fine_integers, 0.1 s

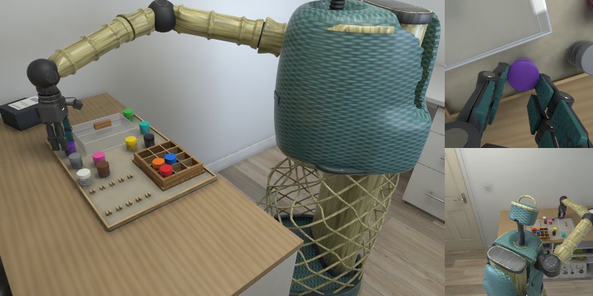R 909 13 60, 1 0 -100, 5 100 0, 36. Base. Camera 494 992 623, -10 -84 -53, -99 11 2
90876,1265,6047,803,31350,38,3565,0,0,0

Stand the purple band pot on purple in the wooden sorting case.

90898,1249,6398,797,31337,38,3039,-1,1,-2
